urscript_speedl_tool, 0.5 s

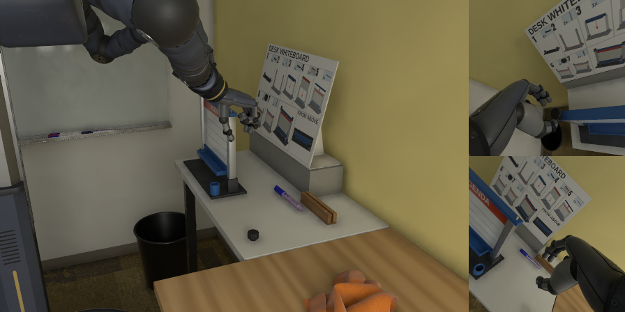R 13 342 1043, 14 98 12, 79 -18 59, 38, tips 15 20 124, 24 73 125, 6 73 126, -10 40 66, -21 39 60. L -102 272 1407, 0 100 0, -70 0 -71, 37, tips 15 -21 125, 23 -73 126, 6 -72 126, -10 -40 66, -22 -39 60. Camera 571, 0 36 93, 100 0 0

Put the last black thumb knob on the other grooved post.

speedl(in_tool([-0.150, -0.092, 0.146, -0.14, 0.05, -0.22]), a=5) # right
rq_move(155) # right
set_thumb([0.000, 0.000, 0.000]) # right
set_index([0.000, 0.000, 0.000]) # right
set_middle([0.000, 0.000, 0.000]) # right
set_ring([0.000, 0.000, 0.000]) # right
set_little([0.000, 0.000, 0.000]) # right
speedl(in_tool([0.003, 0.000, 0.001, 0.00, 0.00, 0.00]), a=5) # left
rq_move(158) # left
set_thumb([0.000, 0.000, 0.000]) # left
set_index([0.000, 0.000, 0.000]) # left
set_middle([0.000, 0.000, 0.000]) # left
set_ring([0.000, 0.000, 0.000]) # left
set_little([0.000, 0.000, 0.000]) # left
